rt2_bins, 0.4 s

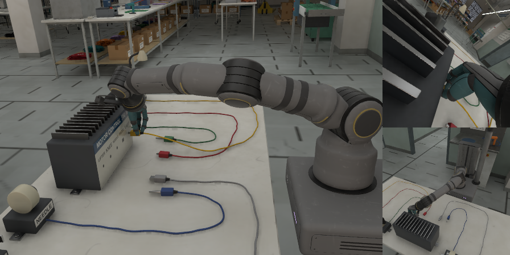R 605 -169 62, 9 -4 -100, -13 -99 3, 9, tips 10 27 104, 18 51 106, 3 47 104. Base. Camera 296 739 477, 15 -90 -40, -99 -14 -4

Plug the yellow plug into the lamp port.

0 128 128 128 129 120 127 255 129 130 127 128 127 127 128 127 127 128 128 128
